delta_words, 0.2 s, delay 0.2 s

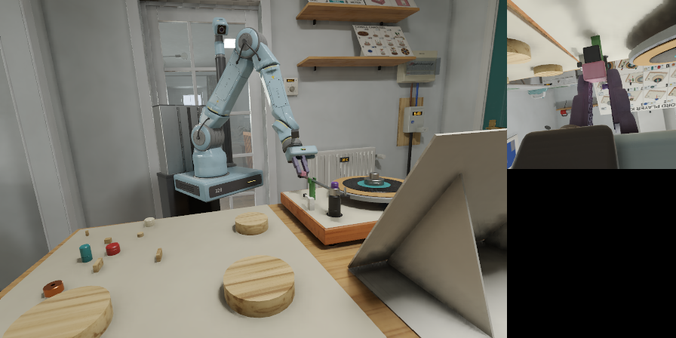R 146 158 751, 14 73 -67, 98 1 22, 15. Base. Camera 287, -1 19 98, 100 5 0

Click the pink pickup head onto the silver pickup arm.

R left 1 tipaway 0 open 15 B500500500
